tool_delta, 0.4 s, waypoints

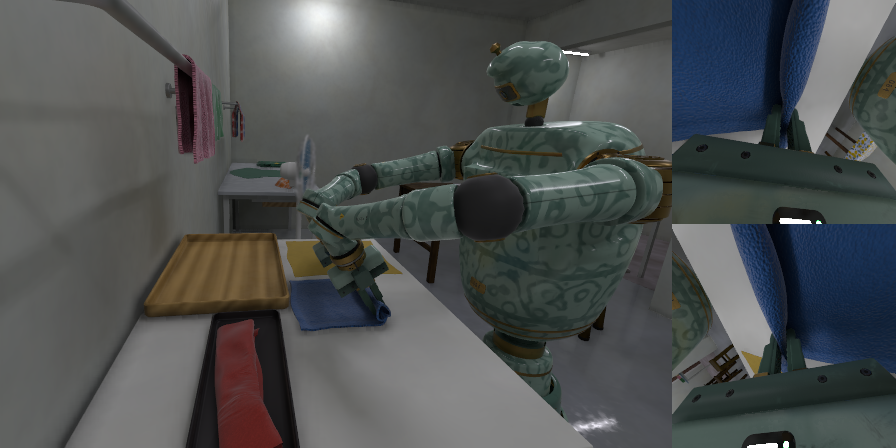R 67 358 829, 50 86 10, -84 51 -19, 9. L 107 358 681, 50 86 13, 83 -52 20, 11. Base. Camera 386, 1 26 97, 100 -6 0

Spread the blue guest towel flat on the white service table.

R500495504491500500499 L499505505510500500498 B500500500
